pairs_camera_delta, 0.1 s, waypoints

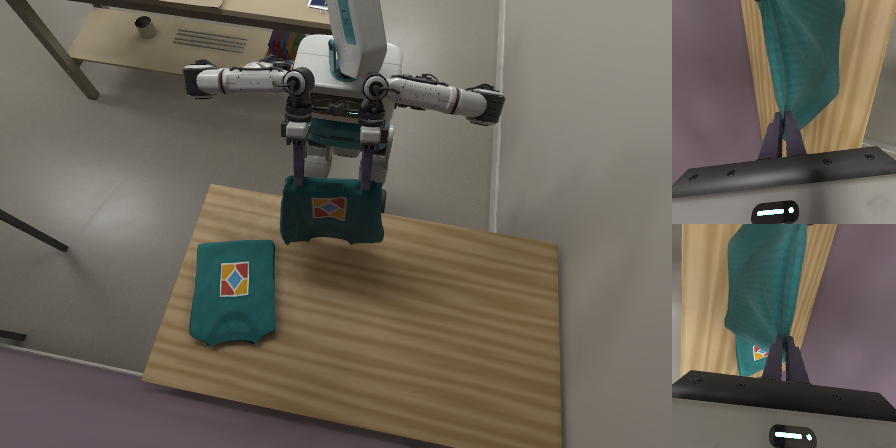R -101 -119 1102, -5 87 48, -6 48 -87, 7. L 80 -107 1097, -4 87 49, 6 -48 87, 7. Base. Camera 1384, 0 -39 -92

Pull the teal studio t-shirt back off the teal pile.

R: position x=+0 y=+1 z=+0 rotation rx=-0.2 ry=-0.2 rz=-0.6 grip=-1 | L: position x=+2 y=+0 z=+0 rotation rx=-0.4 ry=-0.2 rz=-0.4 grip=-1 | base forward=+0 left=+0 turn_left=-0.4
